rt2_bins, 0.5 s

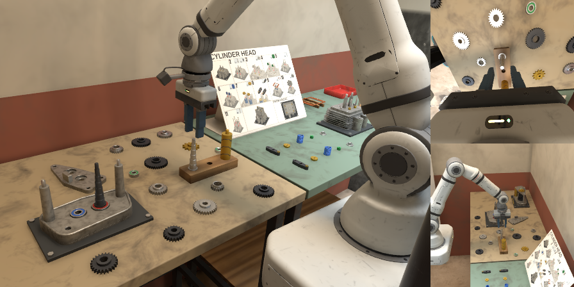R 525 115 139, 0 0 -100, 100 6 0, 36. Base. Camera -183 575 496, 73 -54 -42, -58 -81 6

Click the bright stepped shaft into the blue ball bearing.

0 128 128 79 128 128 128 171 128 128 128
